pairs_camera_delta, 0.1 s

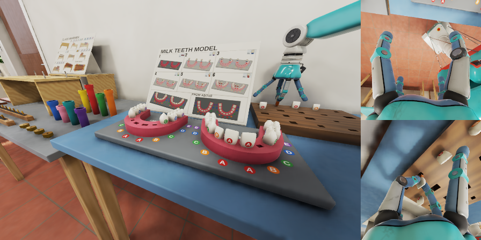R 410 -93 501, 0 92 39, -39 36 -85, 8, tips 0 -11 123, 83 0 118, 0 10 123, -87 0 116. L -229 -161 83, 0 92 39, 88 -19 44, 126, tips 0 73 123, 73 0 123, 0 -73 123, -73 0 123. Base. Head -29 23. Camera 976, 0 -92 -39

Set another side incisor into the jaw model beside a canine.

R: position x=+1 y=-15 z=-18 rotation rx=+0.0 ry=+1.4 rz=+0.6 grip=-8 thumb thumb_x=+0 thumb_y=+11 thumb_z=-6 index index_x=+2 index_y=+0 index_z=-2 middle middle_x=+0 middle_y=-15 middle_z=-9 ring ring_x=+5 ring_y=+0 ring_z=+3 | L: position x=+0 y=+0 z=+0 rotation rx=+0.1 ry=+0.0 rz=+0.0 | base forward=+0 left=+0 turn_left=+0.0
